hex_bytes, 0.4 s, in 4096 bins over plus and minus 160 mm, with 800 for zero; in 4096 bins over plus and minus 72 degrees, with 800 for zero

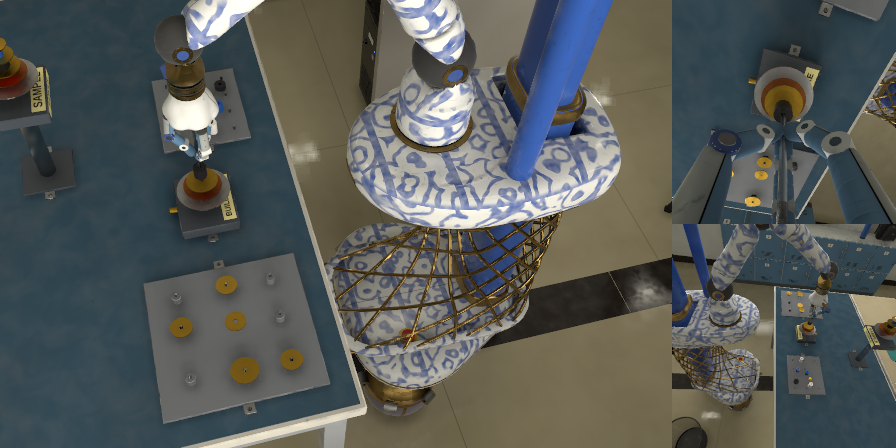R -213 1056 900, -1 100 0, 100 1 2, 1, tips 0 -9 146, 6 4 146, -7 4 146. Base. Camera 2028, 3 82 58, 100 -3 0

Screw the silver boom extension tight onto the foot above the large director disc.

80180283E800800800FFF800800800800800800800800800800800800
